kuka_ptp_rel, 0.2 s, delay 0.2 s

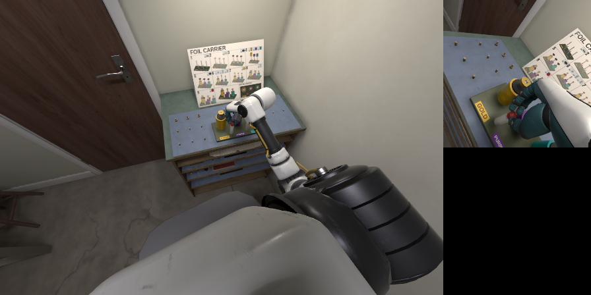R joints 8 24 115 33 -82 -7, 470 -285 112, 2 1 -100, 94 34 3, 8, tips 14 34 124, 24 57 126, 5 58 125, -10 43 56, -22 42 51. Torso joints 404. Base. Camera 58 -34 672, 47 -22 -86, -42 -91 0

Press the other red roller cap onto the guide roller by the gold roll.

PTP_REL {A1 -0.42, A2 4.36, A3 6.97, A4 3.35, A5 -3.78, A6 5.99}
GRIP(29.7)
SET_thumb({thumb_x 1.0, thumb_y 0.4, thumb_z 0.0})
SET_middle({middle_x 1.0, middle_y 0.3, middle_z -0.2})
SET_ring({ring_x 0.0, ring_y -0.3, ring_z 1.4})
SET_little({little_x -0.1, little_y -0.2, little_z 3.2})
